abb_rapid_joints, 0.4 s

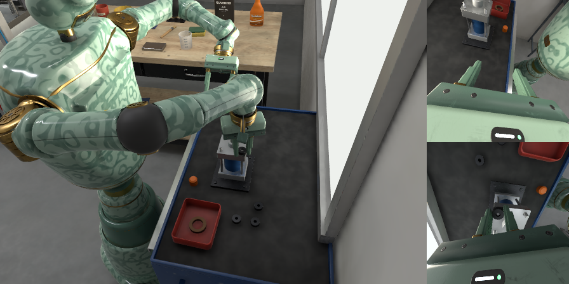R joints 111 9 -114 81 -94 87 -72, 488 -28 141, 0 0 -100, -93 -36 0, 25. L joints 70 80 -74 119 146 -68 133, 362 225 152, -1 -77 -64, -100 0 1, 70. Torso joints 419. Base. Camera 576 -636 795, -19 68 -71, 97 22 -5
T_ROB_R: MoveAbsJ [111.4,9.5,-114.2,81.0,-93.8,87.0,-72.0], vmax, fine, tool0;
T_ROB_R: g_MoveTo 24.8;
T_ROB_L: MoveAbsJ [69.8,79.6,-74.1,119.1,146.0,-68.1,133.0], vmax, fine, tool0;
T_ROB_L: g_MoveTo 70.0;
Set_torso [419.2];
Set_base [0.0,0.0,0.0];

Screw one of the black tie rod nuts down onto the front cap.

T_ROB_R: MoveAbsJ [111.8,8.9,-114.9,80.5,-92.6,86.3,-15.0], vmax, fine, tool0;
T_ROB_R: g_MoveTo 14.6;
T_ROB_L: MoveAbsJ [69.8,79.5,-74.1,118.9,146.3,-68.3,132.8], vmax, fine, tool0;
Set_base [0.0,0.2,0.0];
